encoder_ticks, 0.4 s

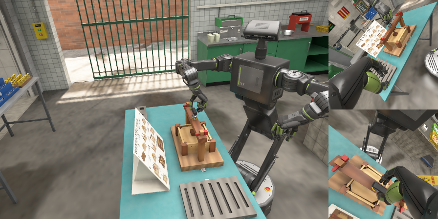R joints 93 26 -80 86 110 -101 -87, 457 -94 273, 30 -17 -94, -83 45 -34, 28, tips 15 25 124, 24 67 126, 7 68 126, -10 40 66, -21 39 59. L joints 80 85 -63 101 118 -80 -43, 403 381 310, 1 0 -100, -50 87 -1, 19, tips 15 -30 125, 24 -64 126, 6 -64 125, -10 -41 66, -22 -39 59. Torso joints 457. Base. Camera 1234 695 903, -50 -71 -49, -80 60 -6
3110,2341,1132,3031,3297,900,1060,28,15,25,124,24,67,126,7,68,126,-10,40,66,-21,39,59,2964,3016,1335,3193,3388,1138,1560,19,15,-30,125,24,-64,126,6,-64,125,-10,-41,66,-22,-39,59,457,0,0,2048

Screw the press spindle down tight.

3099,2374,1120,3063,3265,1001,1333,21,15,25,124,24,61,125,7,61,126,-10,40,66,-21,39,58,2961,3018,1333,3195,3388,1143,1559,19,15,-29,125,24,-64,126,6,-64,125,-10,-41,66,-21,-39,59,459,0,0,2048
